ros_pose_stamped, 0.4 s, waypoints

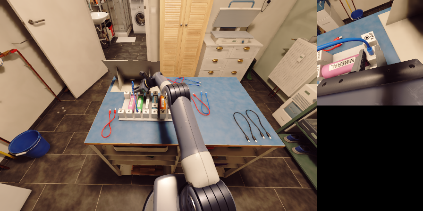R 718 347 91, 10 82 -57, 99 -10 3, 25. Base. Camera 22 156 692, 67 1 -74, 2 -100 0
pose: {position: {x: 0.7176, y: 0.3465, z: 0.0915}, orientation: {x: -0.652, y: -0.600, z: -0.353, w: 0.301}}
gripper: {position: 0.0254}
base: {forward: 0.0000, left: 0.0000, turn_left: 0.000}

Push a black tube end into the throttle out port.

pose: {position: {x: 0.7068, y: 0.2594, z: 0.1359}, orientation: {x: -0.681, y: -0.584, z: -0.330, w: 0.294}}
base: {forward: -0.0002, left: 0.0000, turn_left: 0.000}
